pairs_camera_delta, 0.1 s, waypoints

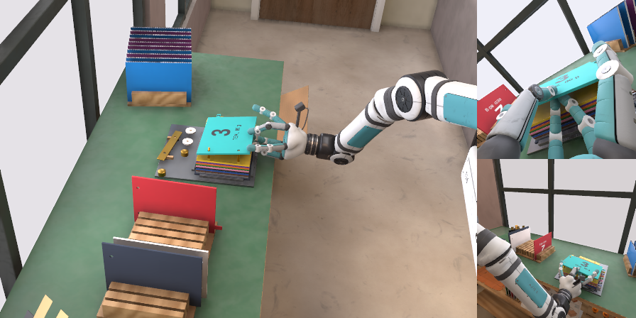R 39 -65 1712, -99 -15 0, -11 75 66, 5, tips 0 -11 148, 89 -29 145, 6 8 147, -7 6 147, -89 -29 145. Base. Camera 1076, 6 -79 -61

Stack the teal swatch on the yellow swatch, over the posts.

position x=+22 y=+9 z=-5 rotation rx=+0.1 ry=-0.1 rz=+0.2 grip=+1 thumb thumb_x=+0 thumb_y=+2 thumb_z=-2 index index_x=+0 index_y=+0 index_z=+0 middle middle_x=+1 middle_y=+1 middle_z=-1 ring ring_x=+0 ring_y=+2 ring_z=-1 little little_x=+0 little_y=+0 little_z=+0 | base forward=+0 left=+0 turn_left=+0.0
